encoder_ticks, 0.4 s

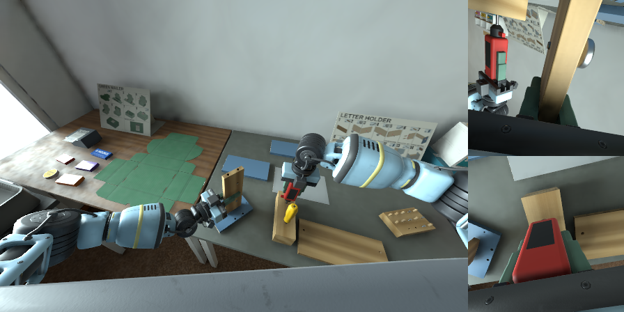R joints 82 48 -82 107 -105 87 -105, 438 -238 920, -1 0 -100, -29 -96 0, 42. L joints 68 30 -106 92 -94 -34 -28, 459 -28 894, 52 -85 1, 85 52 0, 16. Torso joints 495. Base. Head -3 45. Camera 124 -4 1423, 71 -4 -70, -5 -100 0
2977,2598,1119,3260,850,3038,850,42,2818,2395,840,3098,977,1656,1732,16,495,0,0,2048,2014,2555

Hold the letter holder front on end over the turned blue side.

2977,2598,1119,3260,850,3037,849,62,2819,2395,840,3097,980,1661,1733,0,495,0,0,2048,2014,2555
